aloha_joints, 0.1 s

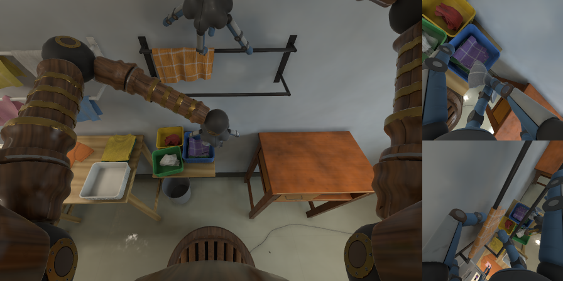R joints 27 110 -75 104 84 -93 -82, 710 9 603, 50 1 -87, -82 33 -47, 44, tips 0 -32 179, 144 0 160, 0 32 179, -146 0 158. L joints 20 96 -115 123 -127 75 115, 601 -16 210, 47 1 -88, 88 2 47, 0, tips 0 6 182, 115 0 177, -1 -13 184, -116 0 177. Torso joints 408. Base. Head 0 54. Camera 111 0 862, 58 0 -82, 0 -100 0
[0.340, 1.683, -2.007, 2.148, -2.214, 1.313, 2.001, 0.00, 0.000, 0.006, 0.182, 0.115, 0.000, 0.177, -0.001, -0.013, 0.184, -0.116, 0.000, 0.177, 0.464, 1.927, -1.306, 1.823, 1.463, -1.624, -1.423, 0.22, 0.000, -0.032, 0.179, 0.144, 0.000, 0.160, 0.000, 0.032, 0.179, -0.146, 0.000, 0.158, 0.408, 0.000, 0.000, 0.000, -0.002, 0.951]

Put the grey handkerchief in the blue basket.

[0.418, 1.696, -2.015, 2.128, -2.209, 1.251, 1.921, 0.00, 0.000, -0.009, 0.173, 0.116, 0.000, 0.178, 0.000, 0.012, 0.170, -0.116, 0.000, 0.176, 0.464, 1.927, -1.306, 1.823, 1.463, -1.624, -1.423, 0.22, 0.000, -0.032, 0.179, 0.146, 0.000, 0.158, 0.000, 0.032, 0.179, -0.146, 0.000, 0.158, 0.408, 0.000, 0.000, 0.000, -0.002, 0.951]
